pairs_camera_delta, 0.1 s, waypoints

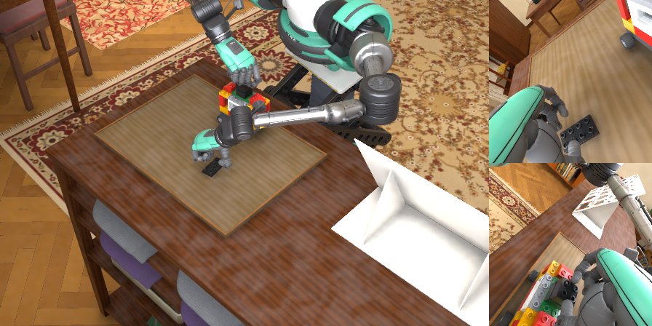R -3 -208 1637, 1 71 70, 76 45 -47, 16, tips 17 25 107, 17 67 108, 7 45 63, -10 42 56, -22 42 51. L -82 -2 1599, 1 71 70, 82 40 -41, 23, tips 17 -21 106, 17 -73 107, 6 -44 74, -10 -40 66, -21 -39 59. Base. Camera 1969, -1 -71 -70

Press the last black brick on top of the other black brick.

R: position x=+0 y=+3 z=+3 rotation rx=-0.1 ry=-0.1 rz=-0.1 grip=-15 thumb thumb_x=-1 thumb_y=+9 thumb_z=-4 index index_x=+2 index_y=-11 index_z=-5 middle middle_x=+0 middle_y=+0 middle_z=+0 ring ring_x=+0 ring_y=+1 ring_z=+0 little little_x=+0 little_y=+0 little_z=+0 | L: position x=+0 y=+0 z=+0 rotation rx=+0.1 ry=+0.6 rz=+0.4 grip=-1 thumb thumb_x=+0 thumb_y=-1 thumb_z=+0 index index_x=+1 index_y=+1 index_z=+0 middle middle_x=+0 middle_y=-1 middle_z=-1 ring ring_x=+0 ring_y=+0 ring_z=-1 little little_x=+1 little_y=+0 little_z=+0 | base forward=+0 left=+0 turn_left=+0.0
